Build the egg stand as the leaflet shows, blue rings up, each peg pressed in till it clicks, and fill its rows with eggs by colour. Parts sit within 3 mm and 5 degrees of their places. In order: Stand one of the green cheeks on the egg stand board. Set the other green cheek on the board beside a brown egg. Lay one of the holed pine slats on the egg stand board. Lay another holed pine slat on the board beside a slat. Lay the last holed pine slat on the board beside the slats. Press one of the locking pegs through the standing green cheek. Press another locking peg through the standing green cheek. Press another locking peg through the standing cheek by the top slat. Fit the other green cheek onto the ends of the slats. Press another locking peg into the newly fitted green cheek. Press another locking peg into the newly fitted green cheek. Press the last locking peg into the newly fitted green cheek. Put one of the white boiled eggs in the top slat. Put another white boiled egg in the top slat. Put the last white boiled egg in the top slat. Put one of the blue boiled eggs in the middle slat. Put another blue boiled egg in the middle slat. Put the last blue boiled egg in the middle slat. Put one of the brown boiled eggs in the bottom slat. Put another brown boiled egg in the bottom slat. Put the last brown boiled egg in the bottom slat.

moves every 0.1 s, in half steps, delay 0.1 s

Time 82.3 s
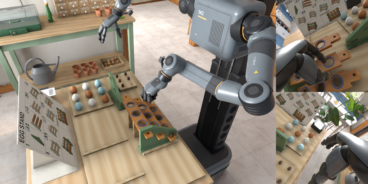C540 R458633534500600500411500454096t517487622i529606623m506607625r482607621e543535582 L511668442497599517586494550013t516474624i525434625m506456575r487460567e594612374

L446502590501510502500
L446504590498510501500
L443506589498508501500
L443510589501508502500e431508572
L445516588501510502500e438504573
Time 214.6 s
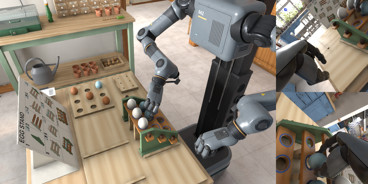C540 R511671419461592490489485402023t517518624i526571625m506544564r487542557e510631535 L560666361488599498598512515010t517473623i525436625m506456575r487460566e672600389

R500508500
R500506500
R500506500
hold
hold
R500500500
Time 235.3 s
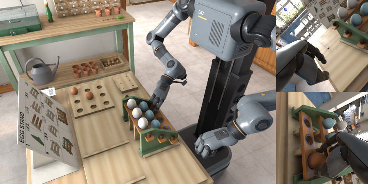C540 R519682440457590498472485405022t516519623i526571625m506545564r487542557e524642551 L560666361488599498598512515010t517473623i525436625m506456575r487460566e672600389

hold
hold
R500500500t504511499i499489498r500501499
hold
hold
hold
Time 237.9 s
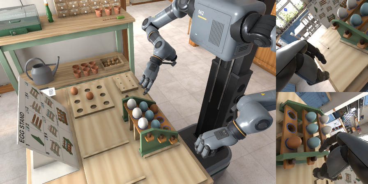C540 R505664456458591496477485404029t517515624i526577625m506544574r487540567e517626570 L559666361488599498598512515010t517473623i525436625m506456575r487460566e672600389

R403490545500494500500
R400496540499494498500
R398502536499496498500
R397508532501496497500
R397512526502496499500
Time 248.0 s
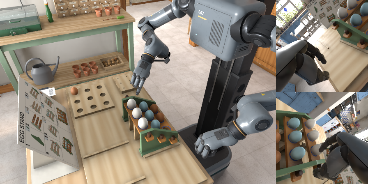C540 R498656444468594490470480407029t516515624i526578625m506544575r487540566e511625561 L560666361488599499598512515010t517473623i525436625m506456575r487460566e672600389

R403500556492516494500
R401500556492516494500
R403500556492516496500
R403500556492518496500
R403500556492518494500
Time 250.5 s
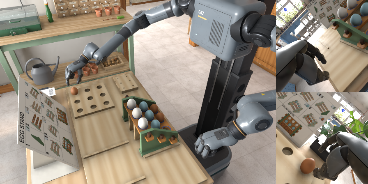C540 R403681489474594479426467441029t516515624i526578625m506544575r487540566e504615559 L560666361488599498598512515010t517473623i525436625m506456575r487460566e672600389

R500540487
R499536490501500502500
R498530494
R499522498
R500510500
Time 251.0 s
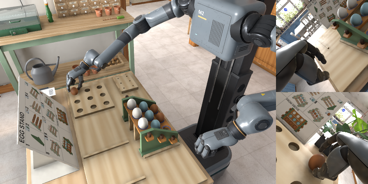C540 R402690487474594480427467441030t516515624i526578625m506544575r487540566e504619552 L560666360488599498598512515010t517473623i525436625m506456575r487460566e672600389

hold
hold
Rt501503500i500497500
Rt500505500i499495500
Rt500505500i499495500
R500500500t500499500i499495500
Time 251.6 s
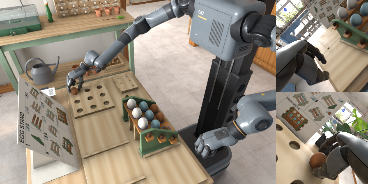C540 R403691487474594480427467441026t517517624i526574625m506544575r487540566e504619551 L560666361488599498598512515010t517473623i525436625m506456575r487460566e672600389

Rt501501500i500498500
Rt501506499i500495499m500500499r500500499
Rt501511498i499492498m500500497r500500497
Rt501512498i499490498
R500496500m500500497r500500497
R502472499t501512499i499490498m500500497r500500497
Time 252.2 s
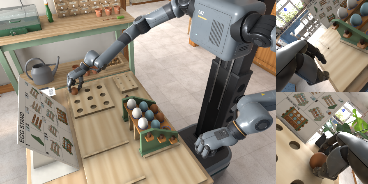C540 R403691487474594480427467441024t516518623i526572625m506544572r487540564e504619551 L560666361488599498598512515010t517473623i525436625m506456575r487460566e672600389

R508448497m500500497r500500497
R532434487500498500500m500500497r500500497
R558430478500496500500
R575432471500494500500i499489498m500500497r500501497
R583440466500492500500e523492556
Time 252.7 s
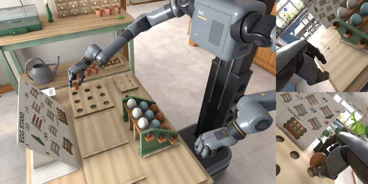C540 R409679484474594480427467440023t515518624i526572625m506544568r487540560e508619562 L559667361488599499598512515010t517473623i525436625m506456575r487460566e672600389

R589446464499492498500t503511498m500500497
R589446464499492498500r500501499
R589446464499492498500
R591448463499492498500m500501499r500501499
R592454461499492498500
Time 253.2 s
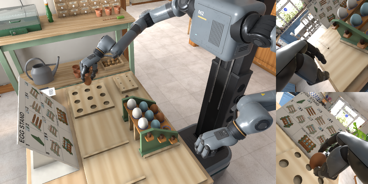C540 R432663475475594478431466436023t516518624i526572625m506544564r487542557e513618574 L559666361488599499598512515010t517473623i525436625m506456575r487460566e672600389

R593460456500490500500
R594468452500490500500
R595476449501490497500
R594486447501490497500
R593492444500490500500
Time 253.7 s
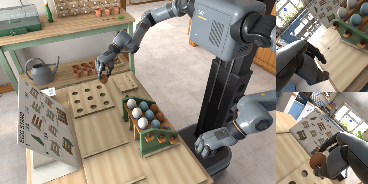C540 R456652464477594476436467431024t516518624i526572625m506545564r486543556e516620576 L560666361488599498598512515010t517473623i525436625m506456575r487460566e672600389

R594500441500490500500e501528472
R592500442500490500500
R593500444499490498500
R593500444499490498500
R592500442500490500500
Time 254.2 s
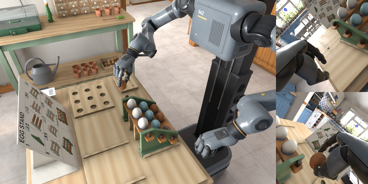C540 R481651448479594474443466425024t516518624i526572625m506545564r486543556e517628568 L560666360488599498598512515010t517473623i525436625m506456575r487460566e672600389

R592500442500490500500
R593502444500490500500e502530442
R593504444500490500500e503528440
R590514442499490498500e511530437
R586528442499490498500e520530439
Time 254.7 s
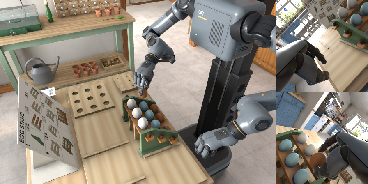C540 R506652433481594472449466421024t516518624i526572625m506545564r486543556e518637553 L560667360488599498598512515010t517473623i525436625m506456575r487460566e672600389

R578544442500492500500e523528444
R570558445500492500500e527528449
R563568449500492500500e530526458
R554572454499492498500e530524465
R537572465e527518474
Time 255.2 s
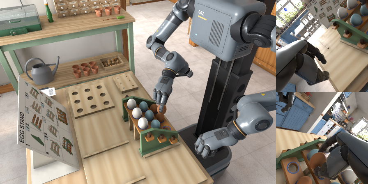C540 R526664417484594471456467417024t516518624i526572625m506545564r486543556e524645538 L560667360488599498598512515010t517473623i525436625m506456575r487460566e672600389

R518568473498496501500e522514484
R503554484e514508491
R497542492
R497522497499500498500
hold
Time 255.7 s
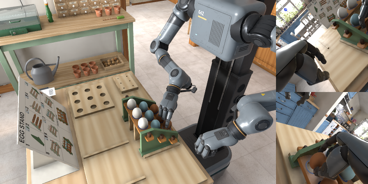C540 R531680410484594470458466416024t516518624i526572625m506545564r486543556e529648534 L560667360488599498598512515010t517473623i525436625m506456575r487460566e672600389

hold
R498500501
hold
hold
R498504501
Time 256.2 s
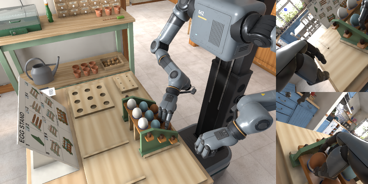C540 R531681410485594470458466416024t516518624i526572625m506545564r486543556e530648534 L560666360488599498598512515010t517473623i525436625m506456575r487460566e672600389

R498506501
R500506500
R500506500
R500508500
R500506500
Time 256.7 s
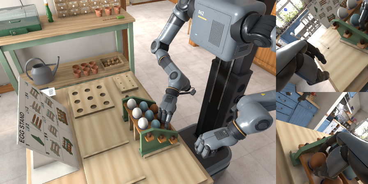C540 R531683410485594470458466416024t516518624i526572625m506545564r486543556e530648534 L560666360488599498598512515010t517473623i525436625m506456575r487460566e672600389

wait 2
Rt501506499i500494499
Rt500499500i500499500
Ri500501500
Rt500499500i500502500
Rt500498500i500502500
Rt500497500i500502500
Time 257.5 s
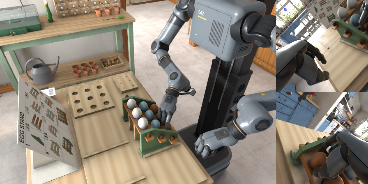C540 R531683410485594470458466416026t516517624i526574625m506545564r486543556e530649534 L560666361488599498598512515010t517473623i525436625m506456575r487460566e672600389

R500500500t501492500i501508500m500499504r500499504
Rt501495500m500500506r500498506
Rm500500506r500498507
Ri500501500m500500506r500499505
R500488500m500499505r500500504
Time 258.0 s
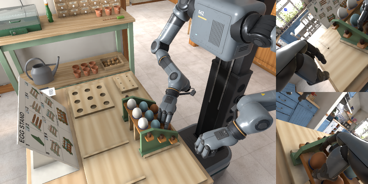C540 R531683410485594470458466416035t517511623i527582625m506545570r487540563e530649534 L560666361488599498598512515010t517473623i525436625m506456575r487460566e672600389

R500468500t500498500m500499504
R494444508t500499500
R484428520500502500500m500500501r500500501e472482511
R470432544502504499500
R458452571504504499500t500501500
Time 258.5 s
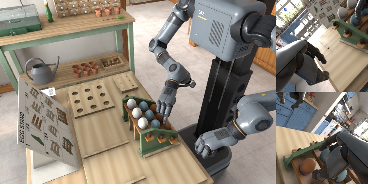C540 R529671413485594470457466416036t517510623i527582625m506544575r487540566e527647535 L560666360488599499598512515010t517473623i525436625m506456575r487460566e672600389

R452472590504504499500
R450480595502506499500e486472596
R450484597502506499500e490464596
R450486597504506499500e494456597
R450486595504506499500e501450597
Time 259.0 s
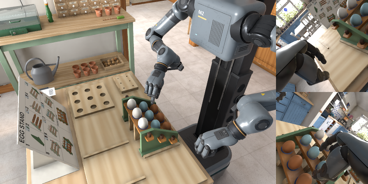C540 R516664437484595473453469417036t517511624i527582625m506544575r487540567e522639557 L559666361488599498598512515010t517473623i525436625m506456575r487460566e672600389

R450484595503506497500e505440595
R450484595503506497500e508430594
R450486595504506499500e512420591
R450486597504506499500
R450484595502506499500
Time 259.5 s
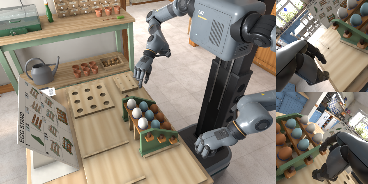C540 R504660461485596476449471419035t517511624i527582625m506544575r487540567e524622583 L559666361488599498598512515010t517473623i525436625m506456575r487460566e672600389

R450484595502506499500
R453486592504506499500
R457486586504506499500
R464488575
R472490560502504499500
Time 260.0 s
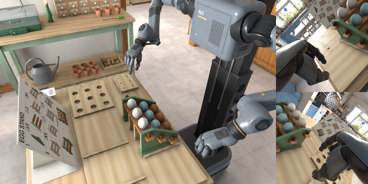C540 R490656488485597479444474422035t517511624i527582625m506544575r487540567e532593600 L560666361488599498598512515010t517473623i525436625m506456575r487460566e672600389

R482492546e517432507
R489496529
R496500512502500499500
hold
R500498500
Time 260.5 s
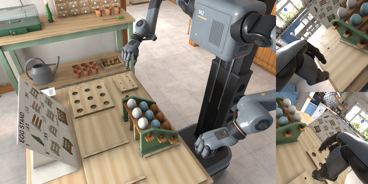C540 R487655496485597480443475422035t517511624i527582625m506544575r487540567e536578602 L560666361488599498598512515010t517473623i525436625m506456575r487460566e672600389

hold
hold
R500500500
hold
hold
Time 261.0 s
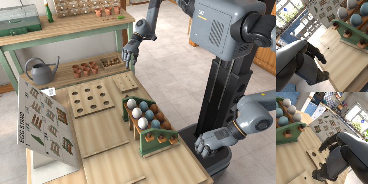C540 R487654496485597480443475422035t517511624i527582625m506544575r487540567e536578602 L560666361488599498598512515010t517473623i525436625m506456575r487460566e672600389

hold
hold
hold
hold
hold
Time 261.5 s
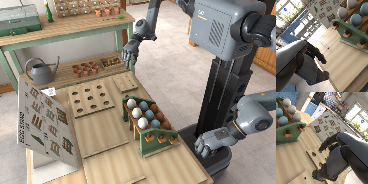C540 R487655496485597480442475422035t517511624i527582625m506544575r487540567e536578602 L560666361488599498598512515010t517473623i525436625m506456575r487460566e672600389

done
